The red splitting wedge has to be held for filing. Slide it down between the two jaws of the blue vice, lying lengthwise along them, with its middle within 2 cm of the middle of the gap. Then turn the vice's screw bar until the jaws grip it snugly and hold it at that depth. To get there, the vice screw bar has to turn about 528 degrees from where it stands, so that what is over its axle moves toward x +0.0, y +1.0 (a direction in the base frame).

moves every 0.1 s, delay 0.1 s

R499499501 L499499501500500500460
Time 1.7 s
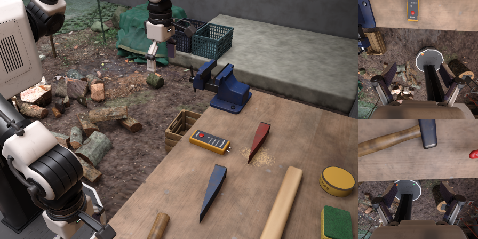C538 R451646331500600500450500414096e392550366 L488607453500600500450500414096e428514489

L505503499499496500460
L514509497496490500460
L521516495494485500467
L525518494493482500500
L526518494493482500500
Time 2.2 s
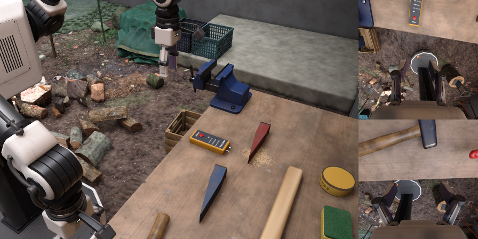C538 R451646331500600500450500414096e392550366 L494611452500600495463495407051e433518490

L527518494493481500500
L526518494493481500500
L526518493493481500500
L526518493493481500500
L527518493493481499500
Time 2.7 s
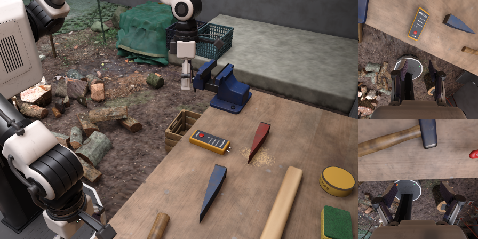C538 R451646331500600500450500414096e392550366 L508620448502599484495484401051e445527491

L527518494493482499500
L527517494493482499500
L526517494493481500500
L527518493493481500500
L527518493493481500500
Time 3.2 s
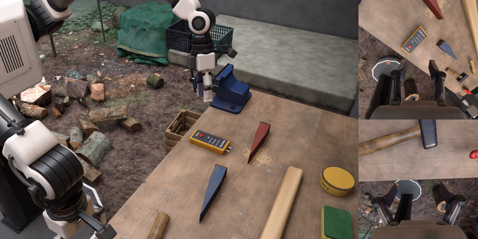C538 R451646331500600500450500414096e392550366 L522630445508596474526473407051e454538490

L527518493493481499500
L526517494493481499500
L526517494492481499500
L526517494492481500500
L527518494493481500500
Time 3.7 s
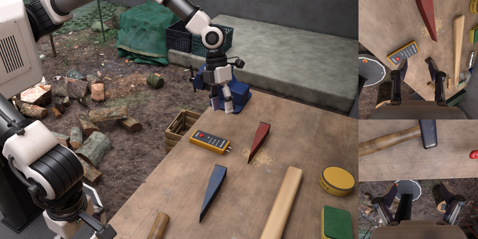C538 R451646331500600500450500414096e392550366 L536639441517593467554463425051e462550488

L527518493493481499500
L527518493493481499500
L525516493493482499500
R498499500 L523515494494483499500
L516510496495488499500
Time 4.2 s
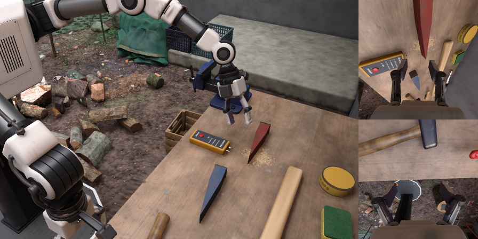C538 R451646331500600500450500414096e392550366 L550649438528589464575456450051e467566486

L507505498
L500500500499498499500
L498498500
hold
hold
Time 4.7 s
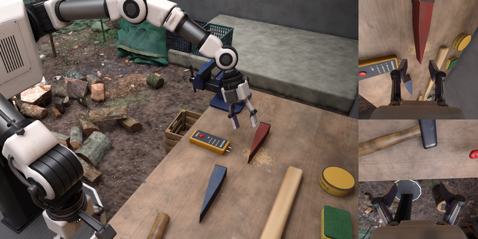C538 R451646331500600500450500414096e392550366 L554651437531588463578454458051e468572484

hold
hold
L497498501
L496497501
hold
hold
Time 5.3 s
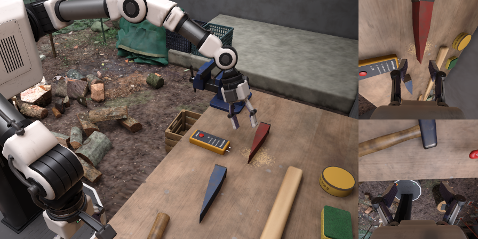C538 R451646331500600500450500414096e392550366 L553651437531588463578454458051e468572484

hold
L501508497499500498485
L504516492498500496500
L506524488497500495500
L506526487497500494500
L506524488498500495500
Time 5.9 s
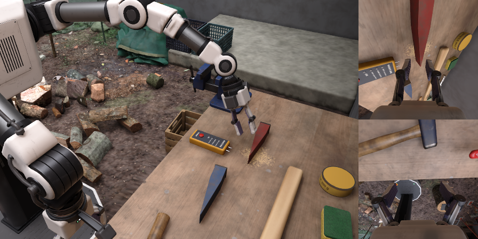C538 R451646331500600500450500414096e392550366 L555656434535585461576450459036e469577483

L505519490498500497500
L505515492
L504513494
L502508497500500499500
hold
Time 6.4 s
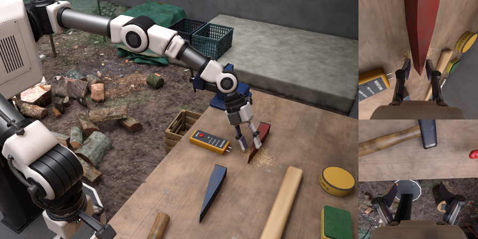C538 R451646331500600500450500414096e392550366 L559667429538583459574446460036e469595480

hold
L495498502500500500463
hold
hold
hold
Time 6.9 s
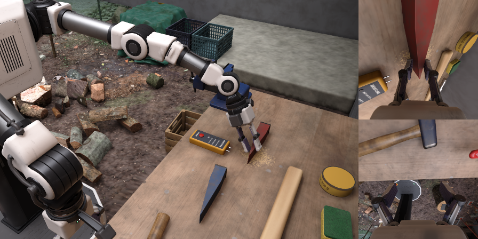C538 R451646331500600500450500414096e392550366 L560667428538583460574446460026e469600480

hold
hold
hold
hold
L497503502500500499500
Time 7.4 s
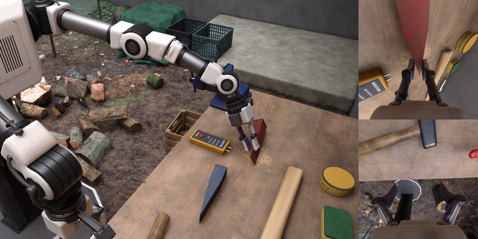C538 R451646331500600500450500414096e392551366 L560666428538583460574446460016e469600480

hold
hold
hold
L496499504499501500500
L495495507499501501500
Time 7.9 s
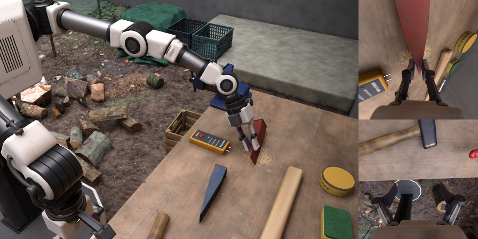C538 R451646331500600500450500414096e392551366 L560667428539583460574446460016e469598480

L493487511498502502500
L492479516497502502500
L490469522495503502500
L490463527495504502500
L493459532494504502500
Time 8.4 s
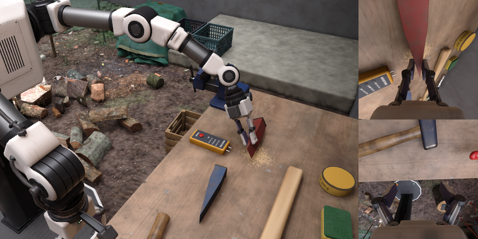C538 R451646331500600500450500414096e392550366 L558662433534582454575446460016e470584484

L497462534494503503500
L502466535494501504500
L506471534494498505500
L509476530495493506500
L511480525496490506500
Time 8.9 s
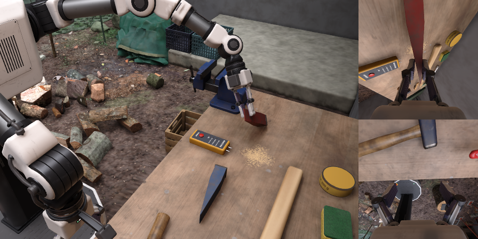C538 R451646331500600500450500414096e392550366 L558646449527578444578448464016e472571499

L511484518496487506500
L511485512497485506500
L507484507498486505500
L505481505499488504500
L502476504499491503500
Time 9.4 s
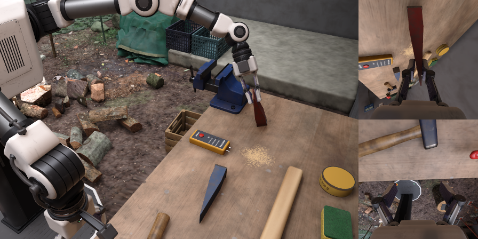C538 R451646332500600500450500414096e392550366 L564640458528579445589457485015e473573503

L501473505500493502500
L499473506501496501500
L498474506
L497479504500500500500
L497483503
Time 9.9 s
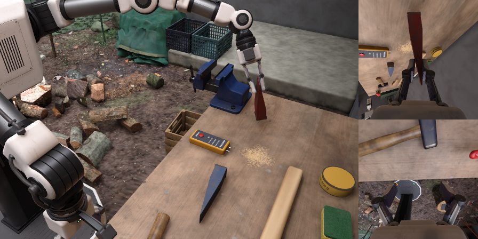C538 R451646331500600500450500414096e392550366 L566630460529581449593463494015e473571503

hold
hold
hold
hold
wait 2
L495494500
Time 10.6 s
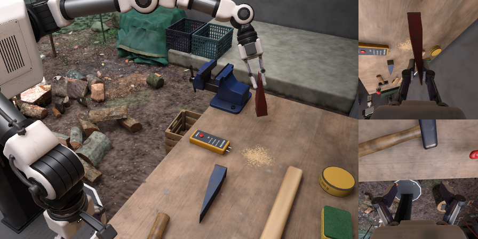C538 R451646331500600500450500414096e392550366 L566627461528581448593464494015e473571504

L494493500
hold
hold
hold
hold
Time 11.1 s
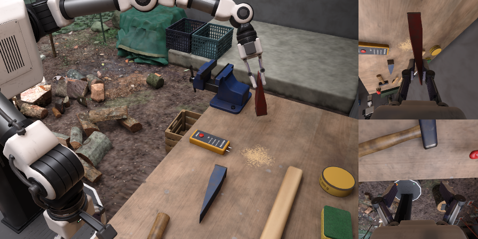C538 R451646331500600500450500414096e392550366 L566626461528581448593464494015e472569504

L493495502501500500500
L490493504502501501500
L485490506503503502500
L481488509503505504500
L475487512505506507500
L471486516507508509500
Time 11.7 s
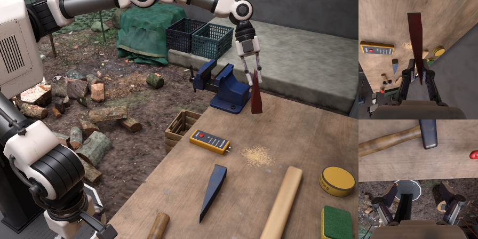C538 R451646331500600500450500414096e392550366 L562625463522584450595469490015e472566505

L467485517508509510500
L464486519509510511500
L460486520510511510500
L458487522510512508500
L456489522510513505500
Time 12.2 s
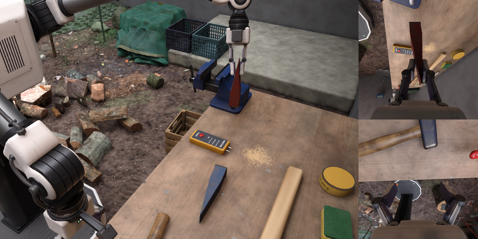C538 R451646331500600500450500414096e392550366 L547620471500592461595489472015e469558508

L456491523509512503500
L457492523508511502500
L459493522506509501500
L465495518505507500500
L472496514503505500500
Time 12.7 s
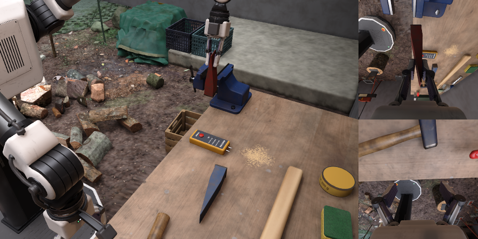C538 R451646331500600500450500414096e392550366 L528618482489596475589498454015e460540518

L481496509502503500500
L487496506
hold
hold
L497495500
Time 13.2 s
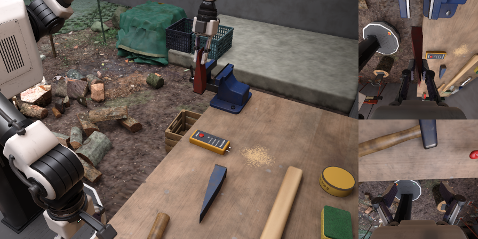C538 R451646331500600500450500414096e392550366 L520619487488597477586499450015e456535524

hold
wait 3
L499495500
hold
hold
hold
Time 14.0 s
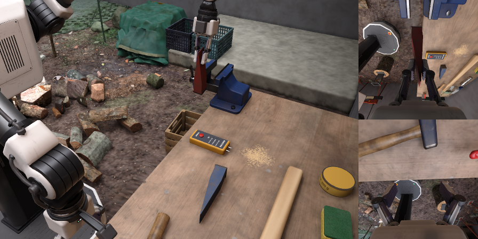C538 R451646331500600500450500414096e392550366 L520619487488597477586499450015e456535524

hold
L499495504
L502495508
L505495514
L508496518501500500500
L512496525
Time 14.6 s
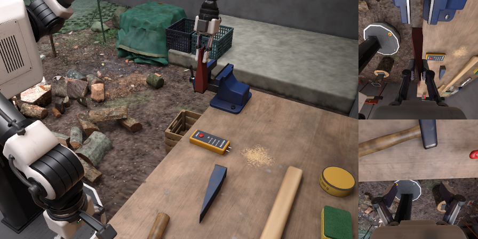C538 R451646331500600500450500414096e392550366 L522619490488597478586499450015e457536526

L515496529
L517496534
L517496535
L517497534501500500500
L516498531
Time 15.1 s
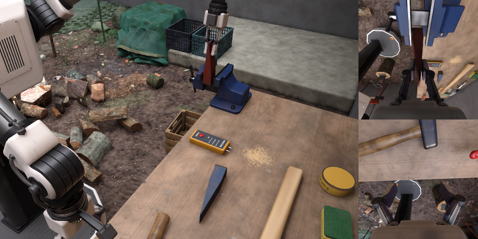C538 R451646332500600500450500414096e392550366 L531619506487597478586500450015e461544531

L513500526
L511502522
L507503517
L504502512
L501501507
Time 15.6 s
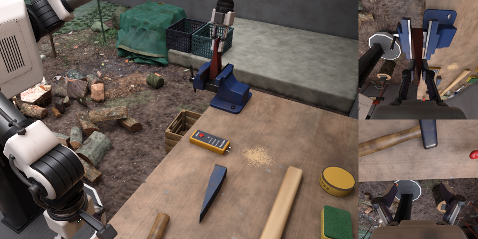C538 R451646332500600500450500414096e392550366 L538622518487597478586500450015e466554533

L498500503
L493499494504500498500
L488500484509500496500
L482502474513500493500
L479506468515500492500
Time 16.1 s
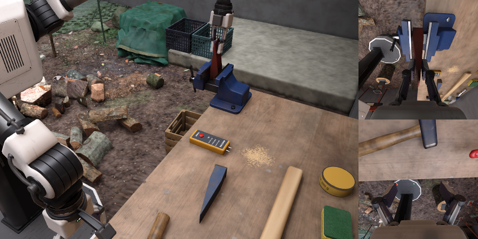C538 R451646332500600500450500414096e392550366 L536623516491599486586500450015e465551533

L478511466516500491500
L480514467516500491500
L482517472516500491500
L486519479516500491500
L490521488516500491500
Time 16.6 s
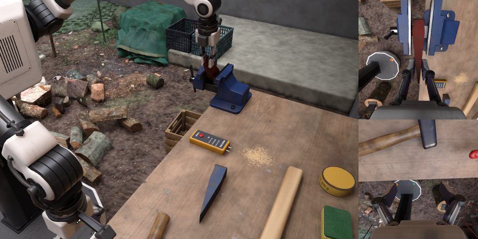C538 R451646331500600500450500414096e392551366 L527630500508599515587500450015e459538520

L494523496516500491500
L499527504514500492500
L503528509511500493500
L505526512507500496500
L505521511504500498500
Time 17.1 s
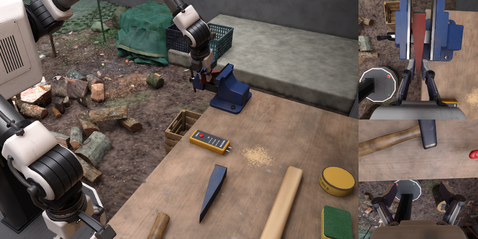C538 R451646331500600500450500414096e392550366 L527644500521590537586500450015e461541507

L503516509502500499500
L501513507
L500508504
hold
hold
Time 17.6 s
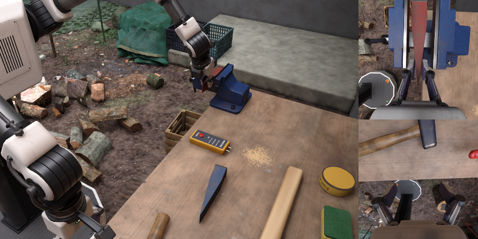C538 R451646331500600500450500414096e392550366 L528652502523589540586501450015e464548505

hold
hold
L499500503499500500510
L499500503499500500508
hold
